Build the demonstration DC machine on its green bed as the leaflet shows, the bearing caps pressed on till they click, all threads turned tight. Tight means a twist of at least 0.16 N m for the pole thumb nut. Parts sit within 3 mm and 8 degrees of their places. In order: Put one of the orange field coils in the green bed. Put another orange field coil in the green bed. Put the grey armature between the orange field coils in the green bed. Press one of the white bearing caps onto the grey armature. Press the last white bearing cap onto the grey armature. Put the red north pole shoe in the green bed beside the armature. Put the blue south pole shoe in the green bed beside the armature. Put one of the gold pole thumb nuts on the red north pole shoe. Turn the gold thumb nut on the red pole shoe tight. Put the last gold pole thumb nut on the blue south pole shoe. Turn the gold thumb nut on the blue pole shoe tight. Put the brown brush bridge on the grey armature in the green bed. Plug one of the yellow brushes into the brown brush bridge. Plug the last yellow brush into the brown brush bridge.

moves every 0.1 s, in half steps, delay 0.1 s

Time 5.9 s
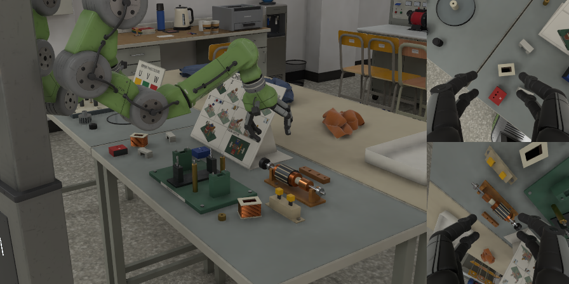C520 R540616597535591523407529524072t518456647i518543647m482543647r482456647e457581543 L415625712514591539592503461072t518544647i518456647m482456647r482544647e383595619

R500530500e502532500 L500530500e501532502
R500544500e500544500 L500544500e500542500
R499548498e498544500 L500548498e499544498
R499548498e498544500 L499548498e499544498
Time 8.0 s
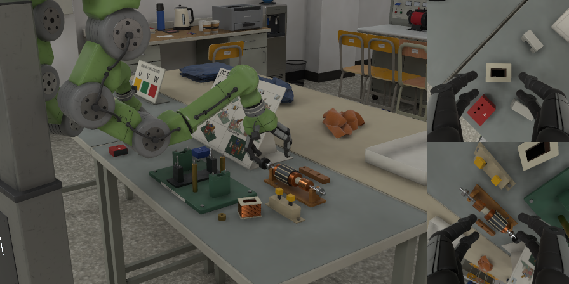C520 R541632597535591523407529524072t518456647i518543647m482543647r482456647e457597543 L424649714511591539596501471072t518544647i518456647m482456647r482544647e385612622

L499500498
L500502500
L503516505
L505532512500498498500
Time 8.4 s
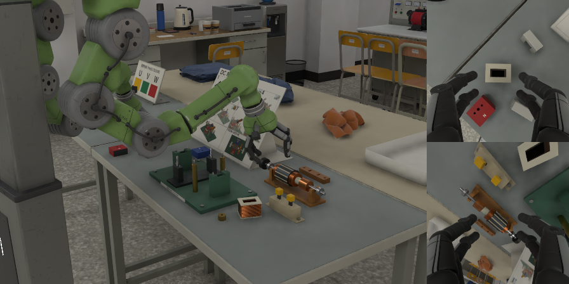C520 R541632597535591523407529524072t518456647i518543647m482543647r482456647e457597543 L424650714511591539596501471072t518544647i518456647m482456647r482544647e386612622

L504544517
L505546520t500497500i500503500m500503500r500497500
L504542516t500492500i500508500m500508500r500492500
L503532511t500488500i500512500m500512500r500488500
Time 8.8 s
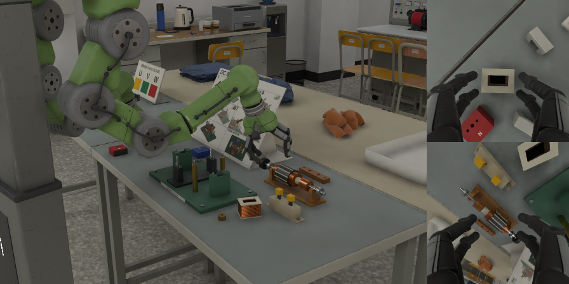C520 R541632597535591523407529524072t518456647i518543647m482543647r482456647e457598543 L426660718512591539596500472067t518541647i518458647m482458647r482542647e387613624

L500516506t500489500i500512500m500512500r500488500
L500502502t500493499i500510499m500510499r500490499
Lt500484496i500523494m500523494r500478494
Lt500475491i500537487m500536487r500464487
Lt500473491i500538486m500538486r500463486
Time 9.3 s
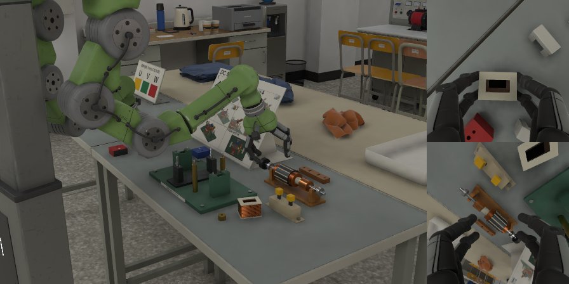C520 R541632597535591523407529524072t518456647i518543647m482543647r482456647e457598543 L426663720512591539596500472053t518534646i518465646m482465646r482534646e387613625

hold
Lr500464487
hold
L499494498
L499478498
L503460497500502498500
L518446480499506498500
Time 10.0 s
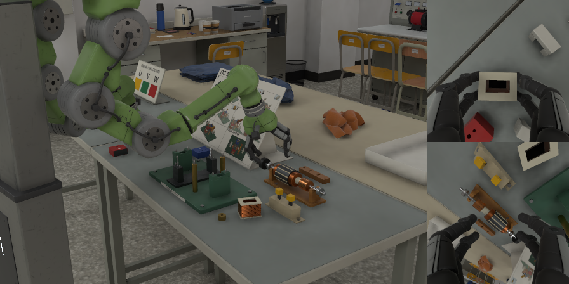C520 R541632597535591522407529524072t518456647i518543647m482543647r482456647e457598543 L426660719512591539596500471053t518534646i518465646m482465646r482534646e387612625

L532440457495510495500
L547444438494516492500
L558452428492520490500
L563460423492524490500
